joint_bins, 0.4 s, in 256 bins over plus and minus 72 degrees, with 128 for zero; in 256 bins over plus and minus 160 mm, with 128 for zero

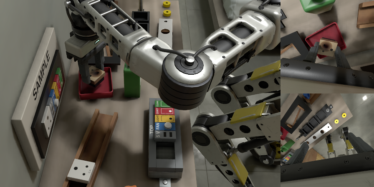R joints 132 -5 -100 63 -47 98 -113, 396 78 264, 0 0 -100, 0 -100 0, 110. L joints 81 76 -74 99 89 -98 17, 410 416 48, 0 0 -100, 9 100 0, 43. Torso joints 229. Base. Camera -1 932 627, 33 -62 -71, -88 -48 1

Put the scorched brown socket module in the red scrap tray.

128 128 128 128 128 128 128 255 125 128 127 128 127 132 128 123 128 128 128 128
